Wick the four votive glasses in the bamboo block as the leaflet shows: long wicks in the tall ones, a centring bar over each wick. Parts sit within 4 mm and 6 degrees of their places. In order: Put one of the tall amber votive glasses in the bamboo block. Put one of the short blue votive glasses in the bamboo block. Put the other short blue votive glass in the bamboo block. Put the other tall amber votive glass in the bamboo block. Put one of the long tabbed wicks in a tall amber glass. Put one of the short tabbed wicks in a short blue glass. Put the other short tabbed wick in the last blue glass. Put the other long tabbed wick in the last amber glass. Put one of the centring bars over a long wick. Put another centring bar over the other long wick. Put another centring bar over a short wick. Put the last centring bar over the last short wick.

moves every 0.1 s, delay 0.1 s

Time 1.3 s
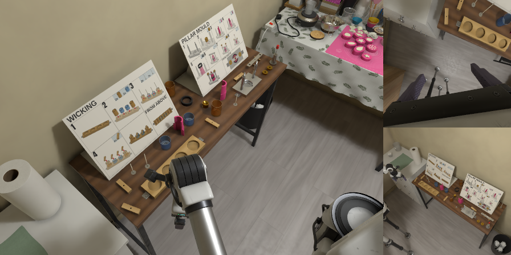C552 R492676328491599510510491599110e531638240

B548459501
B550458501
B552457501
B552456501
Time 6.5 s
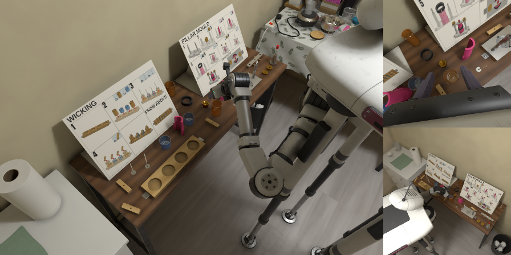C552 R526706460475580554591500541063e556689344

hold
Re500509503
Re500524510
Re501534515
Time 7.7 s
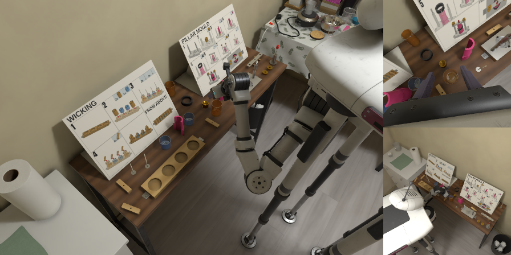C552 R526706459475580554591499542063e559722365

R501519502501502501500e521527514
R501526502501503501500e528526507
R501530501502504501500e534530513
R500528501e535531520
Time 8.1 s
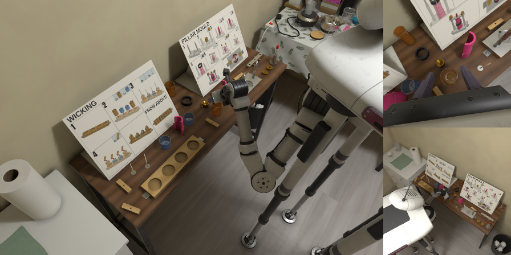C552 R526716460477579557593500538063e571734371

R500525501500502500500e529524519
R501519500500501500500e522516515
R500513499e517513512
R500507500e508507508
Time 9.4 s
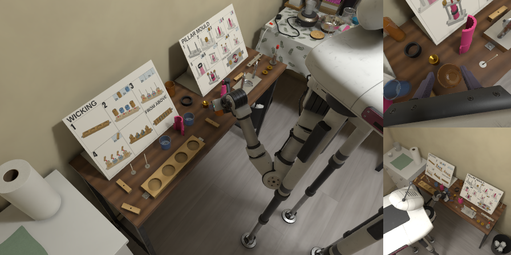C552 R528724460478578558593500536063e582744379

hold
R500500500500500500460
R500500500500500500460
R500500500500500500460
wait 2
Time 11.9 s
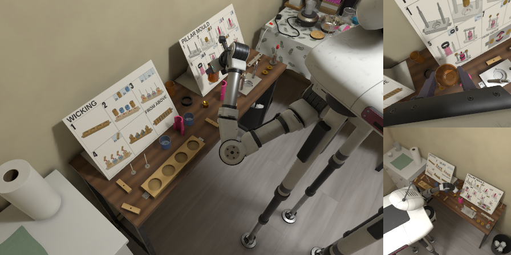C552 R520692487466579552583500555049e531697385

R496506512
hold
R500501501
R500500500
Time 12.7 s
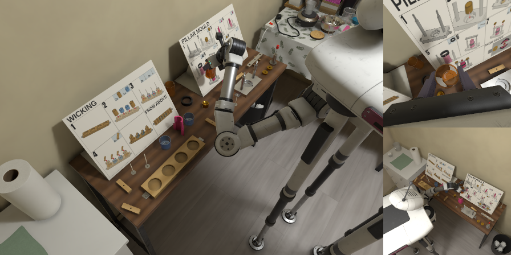C552 R518694491465579551582500557049e531697386

B498483532
B498477542
B498472551
B498468559
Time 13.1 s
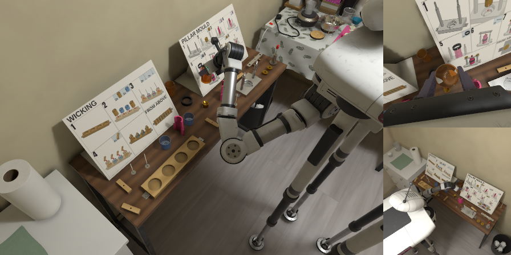C552 R512694479459579546575500567049e537698377

B498465566
B498462571
R500500500500499500500 B498460574
B498459576
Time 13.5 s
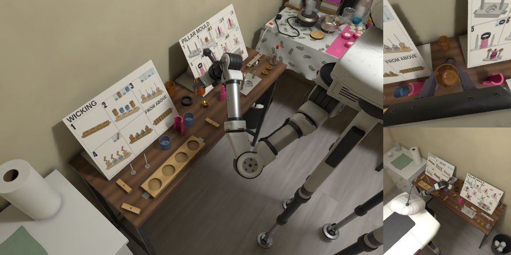C552 R504694457450579536558500581049e550698362

B498459576
B498460574
B498462570
B498465565
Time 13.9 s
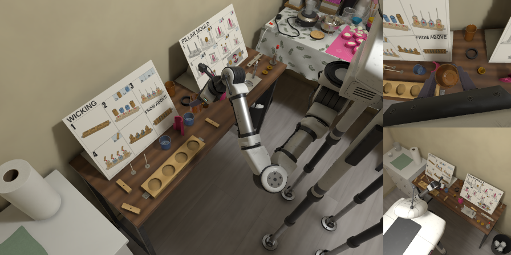C552 R500694433443579524539500592049e567698351

B499469558
R500500500 B499473550
B498478541
B498484531
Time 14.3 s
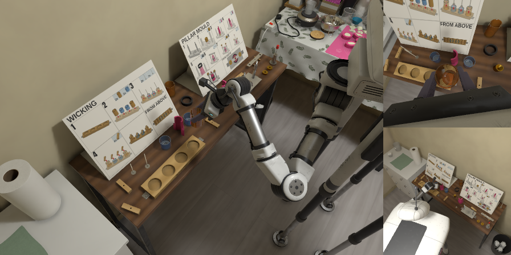C552 R501694416440579515524500597049e580698345

B499490519
B500496508
hold
hold
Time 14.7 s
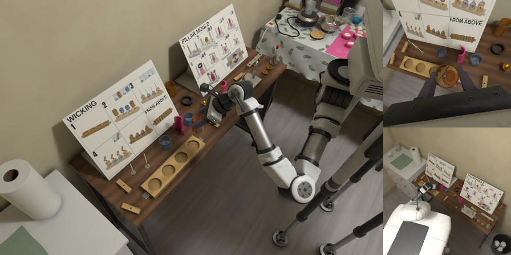C552 R502694412439579513520500598049e582697344

hold
hold
R495500499
R490503497
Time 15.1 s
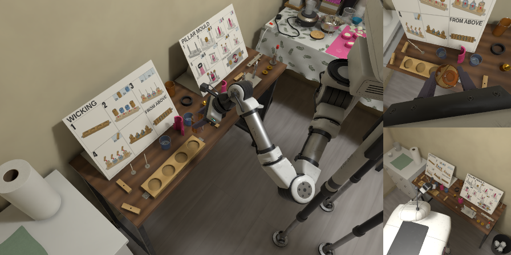C552 R501694412439579513520500598049e582697344

R490510497500499500500
R493518498
R496528499
R498536499500499500500
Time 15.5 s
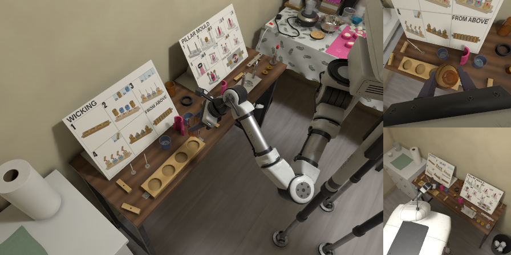C552 R498702411439579512519500598049e584702345

R499536499500498500500
R500531499
R500522500
R500513500
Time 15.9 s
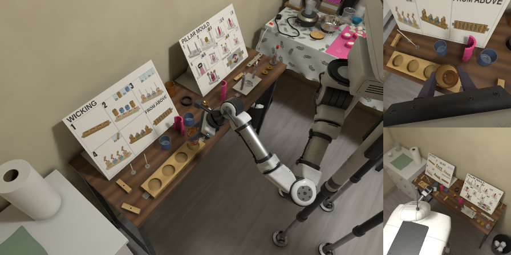C552 R497715411439579511518500598049e590710347

R501506500
hold
R500500500
hold
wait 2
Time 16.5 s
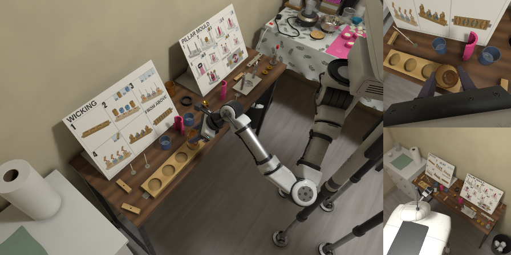C552 R497717411439579511518500598049e590711347

R500505500
R500511500
R500512500
R500510501
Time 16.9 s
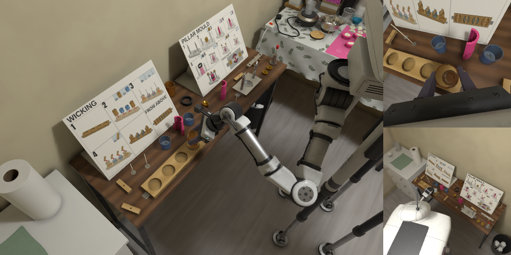C552 R497720411439579511518500598049e592712347

R501509501
R500511501500500500500
R499508502
hold
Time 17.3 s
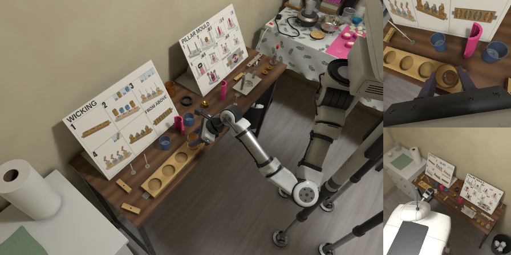C552 R497723410438578510517501599049e594714348

hold
R500504501
R500504500
R500504499
hold
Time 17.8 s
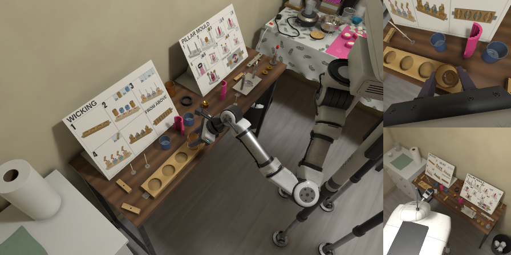C552 R497722410438578511517500598049e594714348

hold
R500503500500500499514
R499501500
hold
R500499500
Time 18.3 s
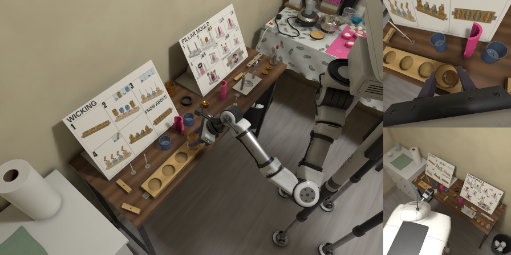C552 R497722410439578511518500598049e594714348

R500491500
R500482500
R500477502500499500500
R500476505500498500500
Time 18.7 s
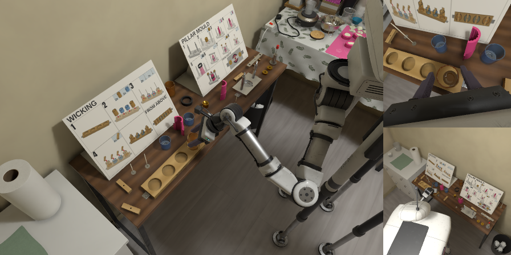C552 R497718410439578511517500599063e591710347

R499481513500494501500
R498487522500489502500
R498492530500485503500e465491516
R498495535499483504500e459480516
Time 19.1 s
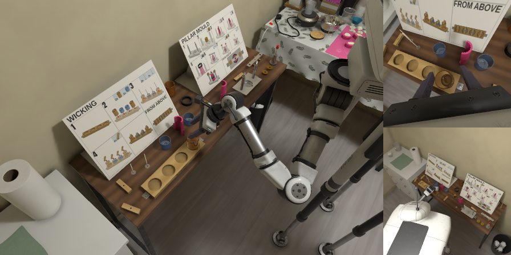C552 R497710417437577504505500600063e579706351

R498498537499482504500e454469518
R498500537499481504500e452465523
R499503536499481504500e453466531
R499506535499482504500e457469536
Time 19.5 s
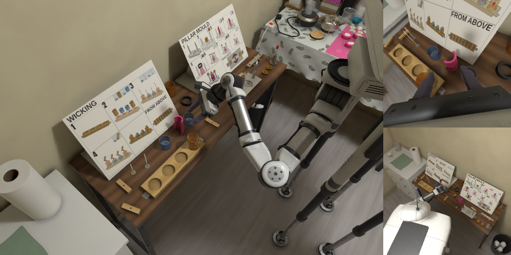C552 R496710433434573485478500598063e558692361

R499511529499483504500e464472537
R500516522499485503500e473478531
R500516513500490502500e484485521
R500514505500495501500e493493510
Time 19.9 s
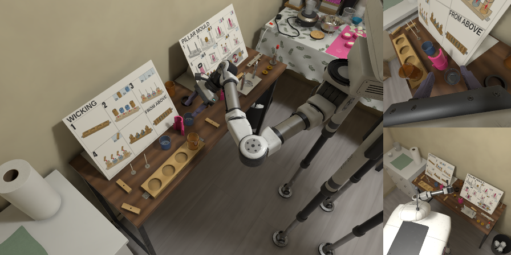C552 R496715445436570468456500590063e546683374

R500508501e498494501
Re498491501
hold
hold
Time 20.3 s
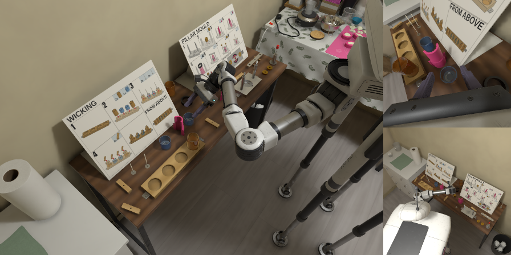C552 R496718445436569466453500588063e545680375

R500500500
hold
hold
R498509498e500494498
R497518496e499488499
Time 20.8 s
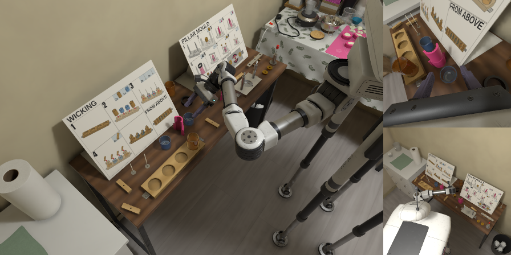C552 R496719445436569467454500589063e545679375

R495521496e498486500
R495520497e498488501
R496516497e498489502
R497512498e499494501
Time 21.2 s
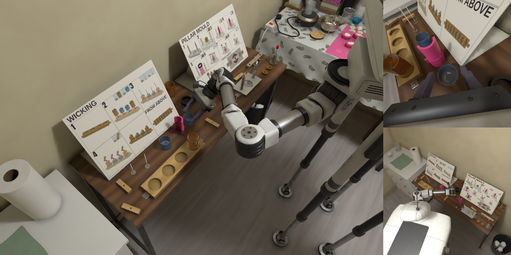C552 R494727444436569466453500588063e544673375

R498506498e500497500
hold
hold
hold
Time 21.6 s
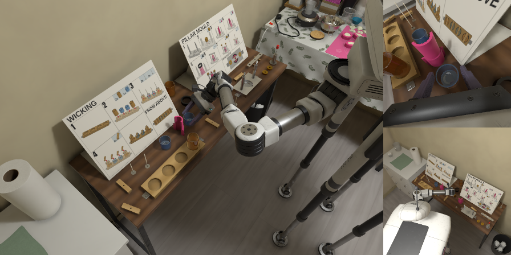C552 R493730443436569467454500589063e544672375

R500500500500499500460
R500500500500499500460
R500500500500500500460
R500500500
R500500500500500500460
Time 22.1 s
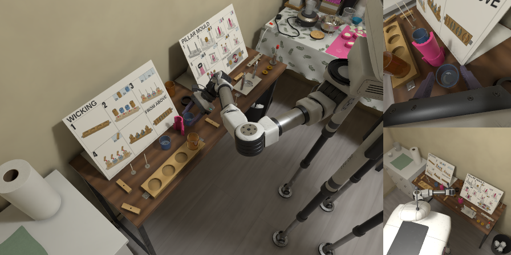C552 R493730443436569466453500588050e544673375

R500500500500500500490
R501496501500500500490e499493500
R502489502500500500490e497479502
R502480502
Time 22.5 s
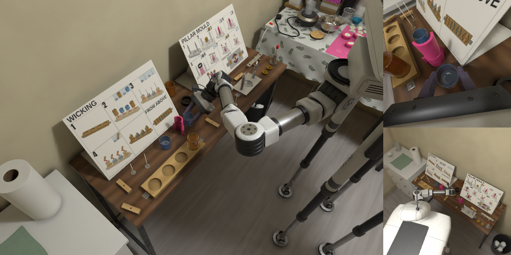C552 R494729444436569466453500588049e544669375

R501472500500501500500
R500464498500503500500e504457496
R498455496500504500500e507451494
R497454493500504500500
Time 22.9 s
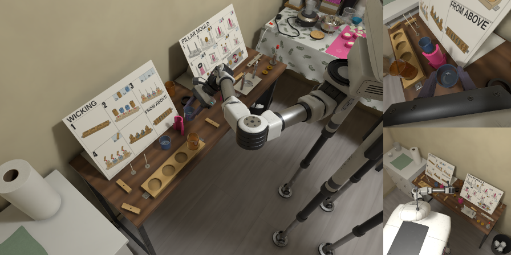C552 R494715443435569468456500590049e545653373

R496462488500504499500
R494474480500504500500
R491487474500503500500
R489496467500504500500
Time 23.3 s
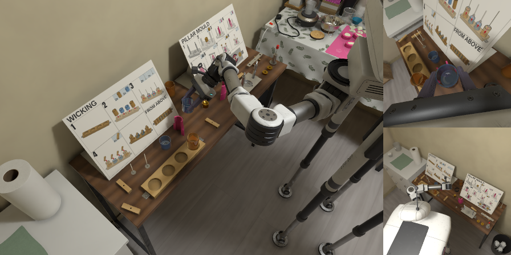C552 R492701436434569472461500592049e552647364

R486499459500505500500
R485500452500505500500
R484500450500505501500
R484500450500505501500e536502469
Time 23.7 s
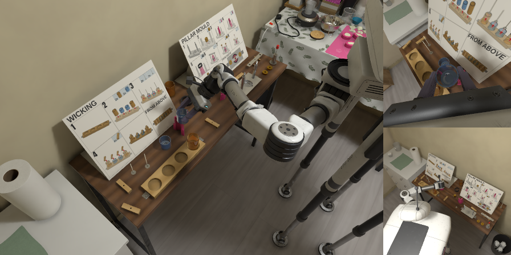C552 R485700418432570476468500595049e566648349

R485500451500505500500e535501473
R485500451500505500500e533501477
R485500451500505500500e530503481
R486501456500505500500e525505485
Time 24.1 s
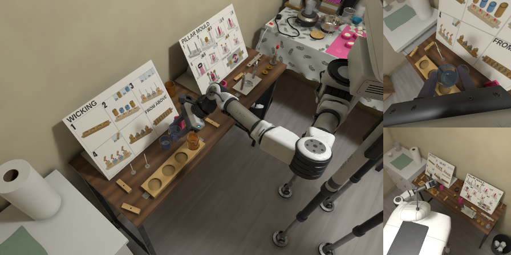C552 R478701397430569482475500597049e580648339

R489502464500504500500e521504488
R492511472500503500500e512508493
R494525479500503500500e508515494
R495535487500504500500e506521494
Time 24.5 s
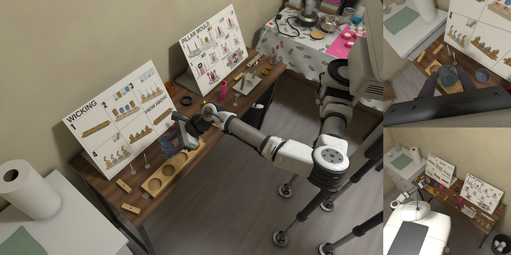C552 R474704382430570486481500598049e587652335

R498538493500504500500e503523496
R499532497e502520497
R500522499e500513499
R500513500500500500500
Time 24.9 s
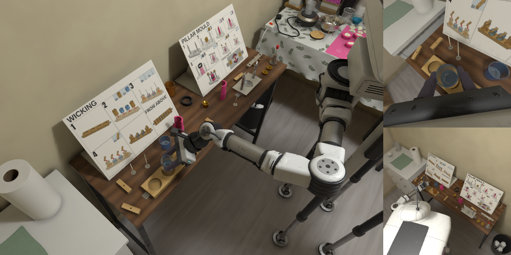C552 R472719380429570489485500599049e587661334

hold
hold
hold
hold
hold
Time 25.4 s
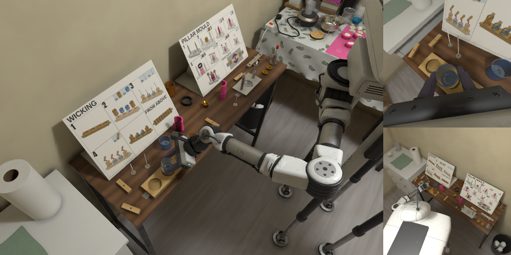C552 R472721380429570489485500599049e587662334

R500506501
R500511502
R500512501
R500510500
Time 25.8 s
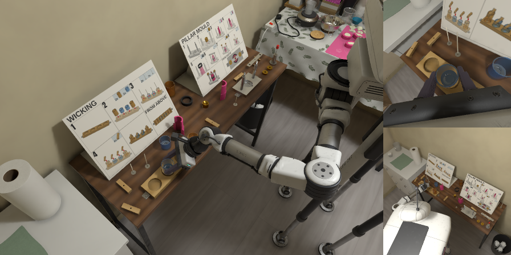C552 R472725380429570489485500599049e586664335

R500509500
R500508500
R500505500
R500502500
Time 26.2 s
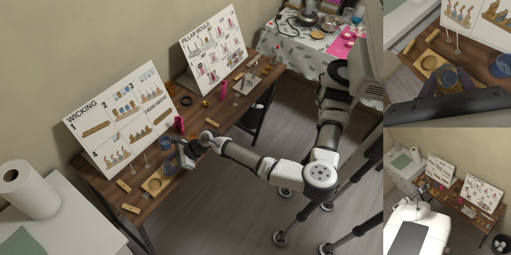C552 R472728380429569489485500599049e586667335

hold
hold
R500501500500500500514
hold
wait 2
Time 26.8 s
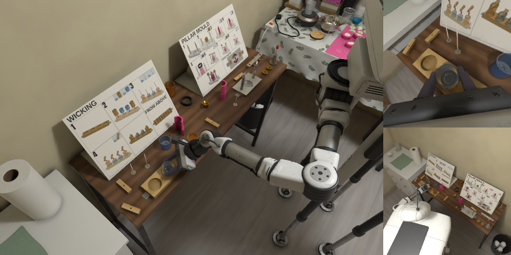C552 R472728380429569489485500599063e586667335

hold
hold
R500495500
R500486500
R500480501500502500500
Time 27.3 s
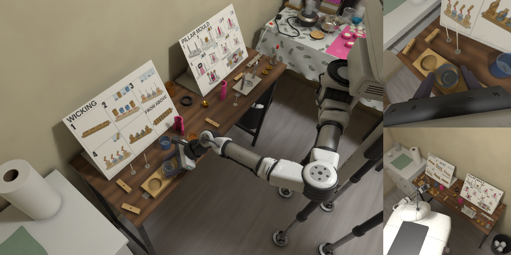C552 R472726380429569489485500599063e586665335

R499478503500504500500e501481500
R499483507500508500500
R498490512500514500500
R497495515500518500500
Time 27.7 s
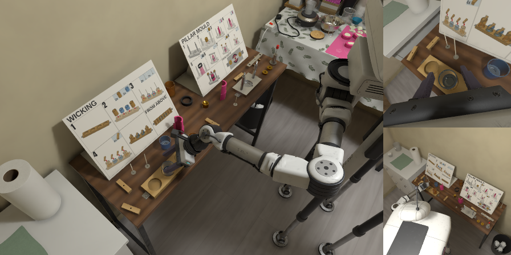C552 R472719382428569496494500600063e588659334

R497496517500519500500
R498497517501519500500
R498498517501519501500e498484503
R498499517500520501500e495482505
